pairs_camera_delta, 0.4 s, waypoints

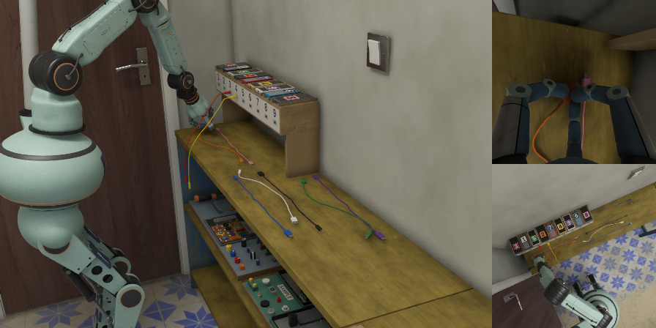R -147 -151 2202, 36 61 71, 93 -24 -27, 8, tips 0 -16 133, 4 2 131, -13 8 133. Base. Camera 1460, -5 -93 -37

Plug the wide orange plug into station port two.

position x=+7 y=+1 z=-5 rotation rx=+0.8 ry=+7.9 rz=+3.2 grip=-8 thumb thumb_x=+0 thumb_y=+4 thumb_z=-2 index index_x=+0 index_y=+0 index_z=+0 middle middle_x=+2 middle_y=-4 middle_z=-2
